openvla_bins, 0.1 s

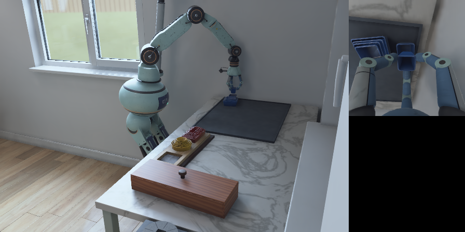R 402 -192 2128, 4 93 36, 78 -26 57, 39, tips 0 -29 146, 25 14 146, -21 12 145. Base. Camera 700, -4 -93 -36

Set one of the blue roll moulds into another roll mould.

127 131 129 128 126 129 42 128 128 128 128 128 128 128 128 128 128 128 128
